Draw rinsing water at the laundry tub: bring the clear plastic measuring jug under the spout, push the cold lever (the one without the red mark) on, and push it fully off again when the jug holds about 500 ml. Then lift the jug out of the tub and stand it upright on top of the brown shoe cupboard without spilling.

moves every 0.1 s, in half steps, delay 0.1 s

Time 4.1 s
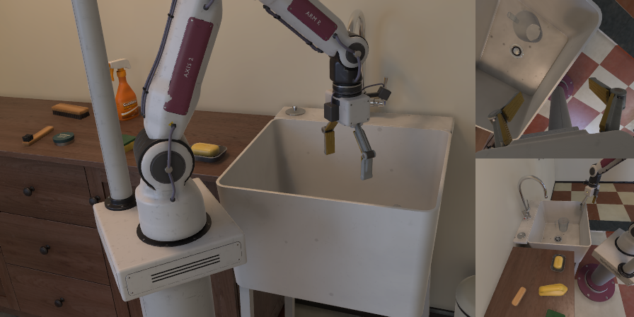C525 R551649546500600500538500407144

hold
R507512509502496498500
R519530521503490496500
R535554536505482493500
R549574548508474489500
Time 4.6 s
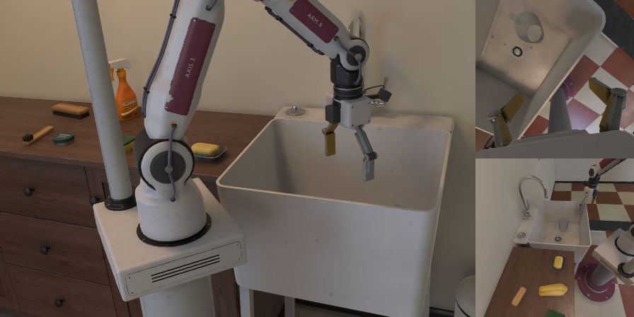C525 R552651547501600501540501409144

R558588558510470487500
R563596562510468487500
R565598563510468487500
R567600563510470485500
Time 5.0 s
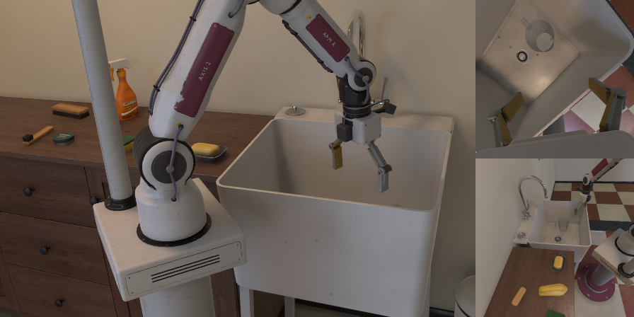C525 R561666557506600506555502417144

R569600561510470485500
R569600563510470485500
R569600563510470487500
R569600563510472487500
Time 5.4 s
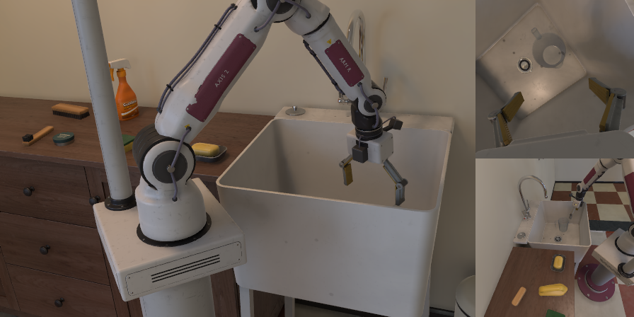C525 R572682567511599513569502427144

R567596561510472489500
R566592559510474489500
R558580554507476491500
R548566544507480491500
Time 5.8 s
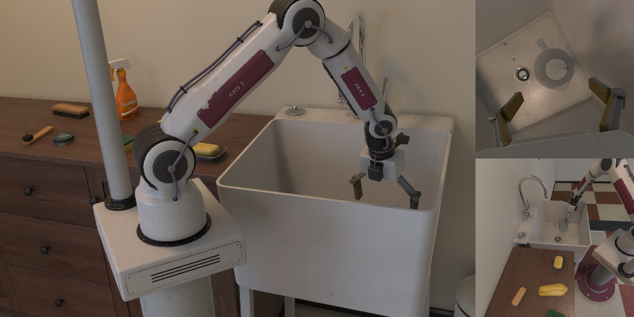C525 R583698577513597520579501439144

R534544532505486493500
hold
hold
hold
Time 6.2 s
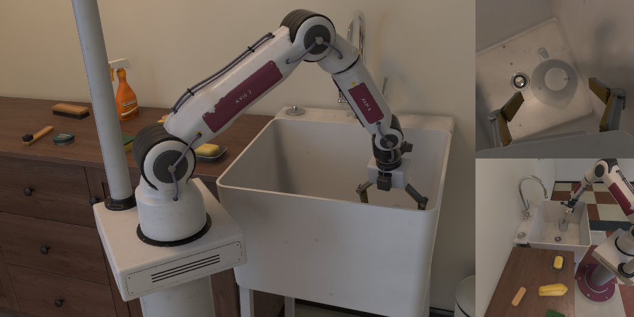C525 R588705582515596523584500445144

hold
R502504502
R503520507
R504540515
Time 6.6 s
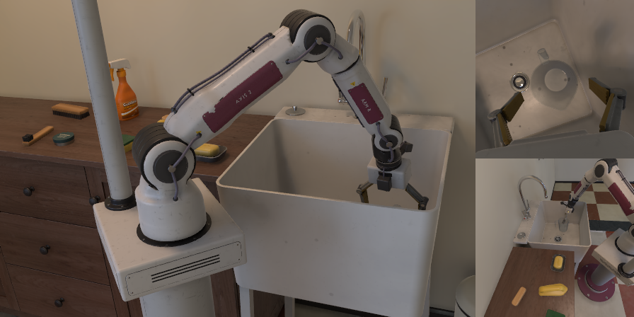C525 R589705582515596523584500445144

R505562519
R507576521
R509570518
R508556513
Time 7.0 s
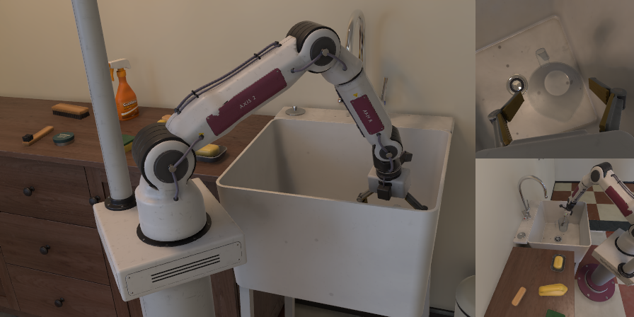C525 R590715585515596523584500445144

R507534509
hold
hold
R500500500500498500460
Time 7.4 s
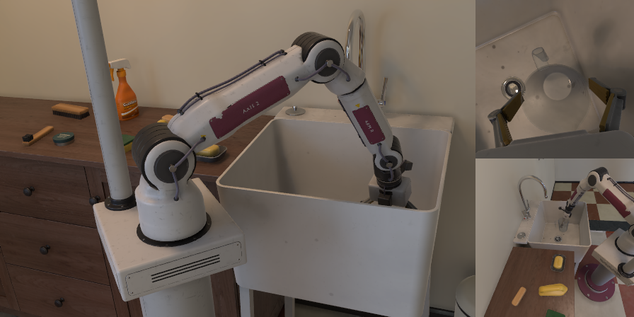C525 R591721586515596523584500445144

R498500500500498500460
R500500500500500500460
R500500500
R500500500500500500460
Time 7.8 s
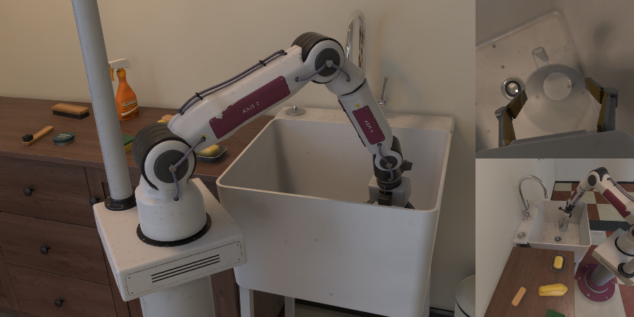C525 R590721586515596523584500446119

R500500500500500500490
R500500500500500500490
R500500500500500500490
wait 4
R495482509500496500500
R488464522500490500500
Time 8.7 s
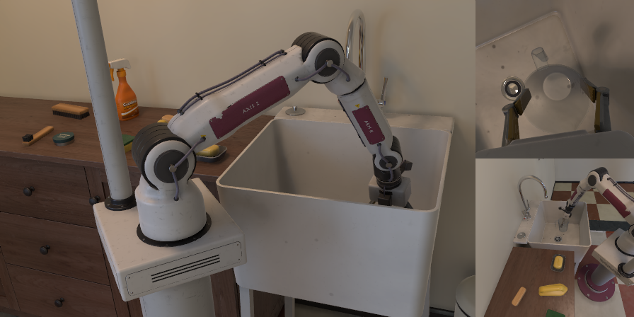C525 R591721586515596523584500446115

R479450541500480500500
R469452558500472502500
R462464573500464502500
R457478584500460502500
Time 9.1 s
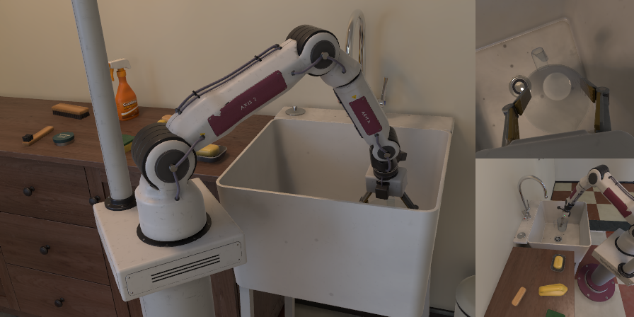C525 R588715592513596524588500453115

R453490592500456500500
R451496596500456500500
R450502598502456500500
R448506599502456500500
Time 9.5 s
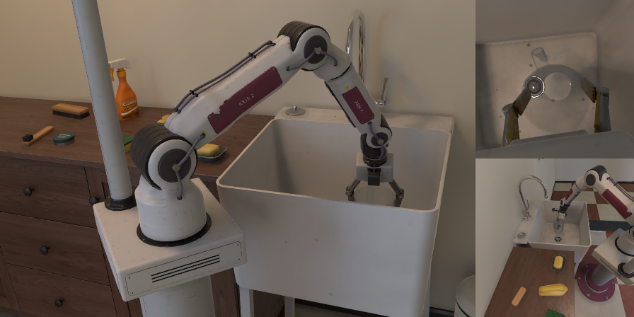C525 R580712606507596526597500476115

R448512601502456500500
R448514599500458500500
R457514584500466500500
R465512567502474500500
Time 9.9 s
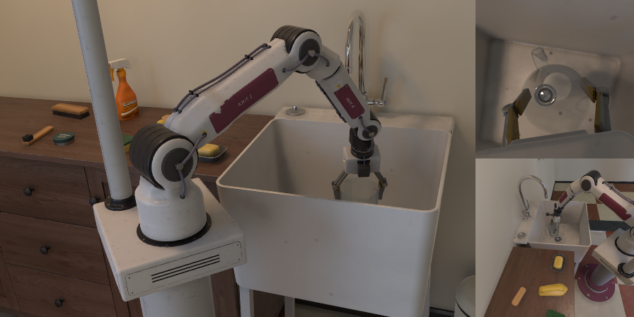C525 R572714622500596527600500500115

R479506541502484500500
hold
R497500506
hold
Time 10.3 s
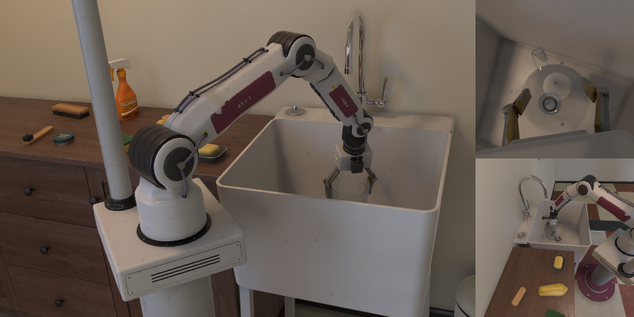C525 R567715631496596527599500512115

hold
R500514500
R500528500
R500534500
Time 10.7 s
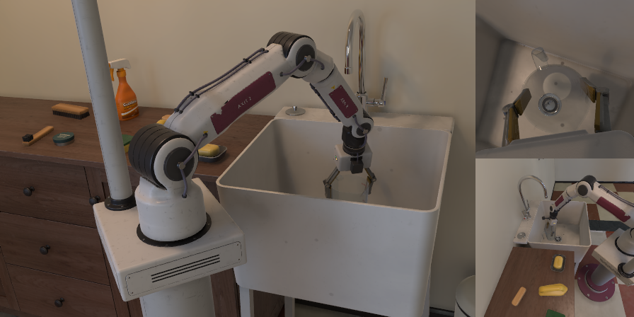C525 R567716631496596527599500512115

R500530500500500498529
R500518500
hold
R500502500500500500500
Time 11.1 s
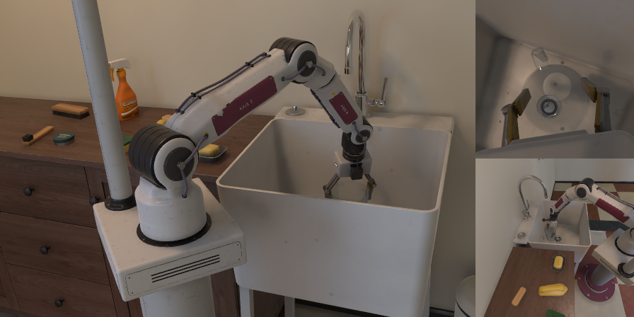C525 R567721631497596527599500513124

hold
hold
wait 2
R501474494
R502446490
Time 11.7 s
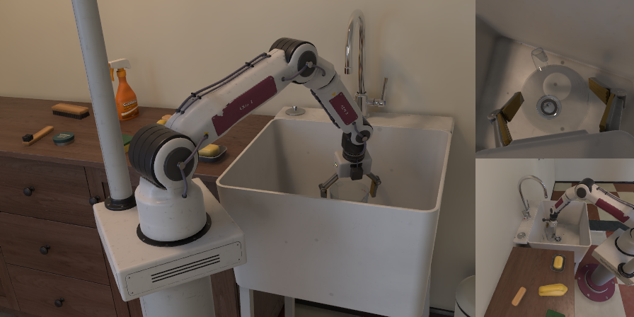C525 R567721631497596527599500513144

R508414489503496496500
R516400490505490491500
R525402496511484483500
R532410501516478478473
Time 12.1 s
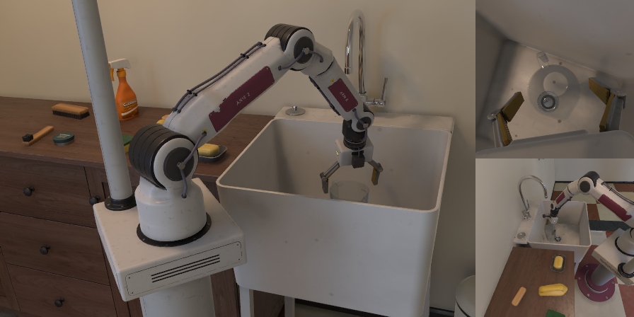C525 R569708629499596529599497515144

R538416504518472474500
R541416506518470473460
R543414507519468471460
R543414507519468471460
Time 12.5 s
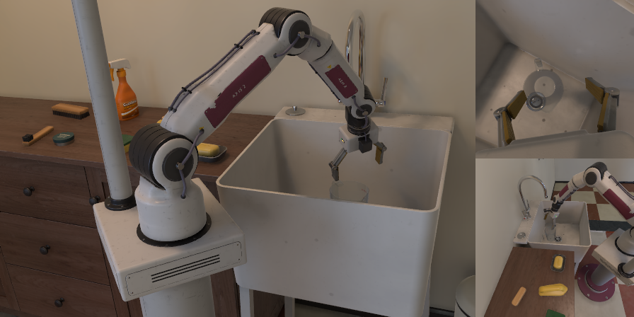C525 R575693630507592539594480529122

R544412505519466471460
R542412504519466471460
R542410504517466470460
R541410506517464470460
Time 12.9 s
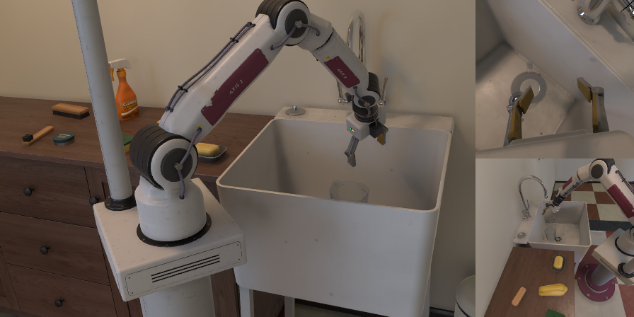C525 R582679631513585550582462543099

R541406512517464470460
R541404521517464470483
R539400532516464472500
R542398541518464473500
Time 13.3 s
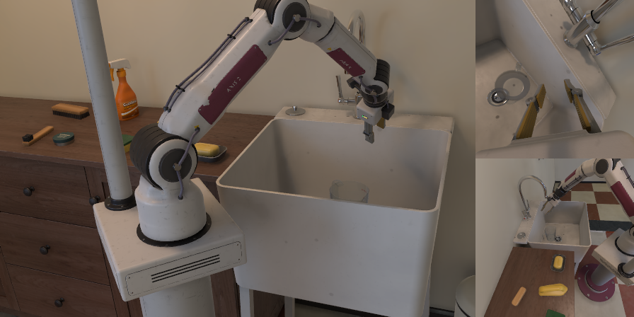C525 R588664633516578561564445554047

R540394553518464473500
R541392563518464473500
R538392569518466474500
R536398570518468476500
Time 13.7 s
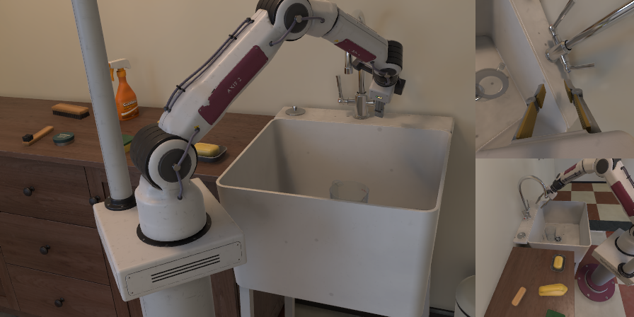C525 R595646642514569571543431559047

R529414561517472480500
R525432548515478484500
R516458529510486489500
hold
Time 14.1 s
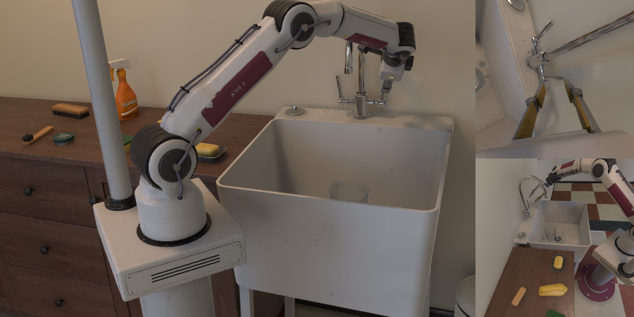C525 R600633652509562578526423558047

R503494505
hold
hold
hold
R500512516
